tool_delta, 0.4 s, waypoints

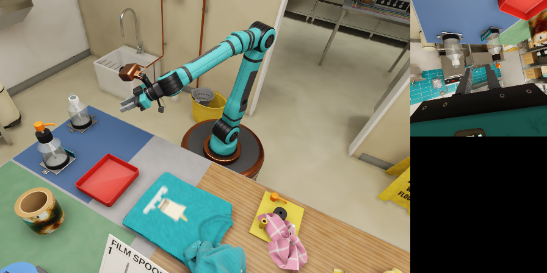R -279 693 823, -86 48 -14, 16 0 -99, 30. Base. Camera 917, 7 71 70, 100 -9 0

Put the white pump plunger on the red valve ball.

R562582398490498494500 B500500500
